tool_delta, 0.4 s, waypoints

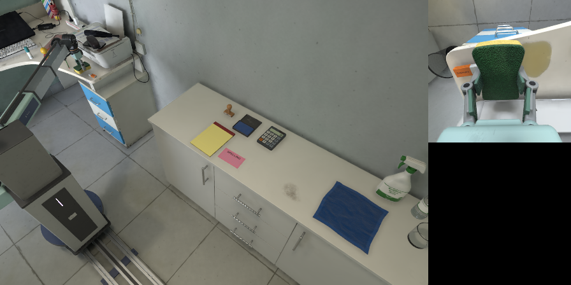R -1026 1221 1782, 0 100 0, -76 1 64, 55. Base. Camera 1648, -1 77 64, 100 1 0

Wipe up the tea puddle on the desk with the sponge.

R499526504499500500497
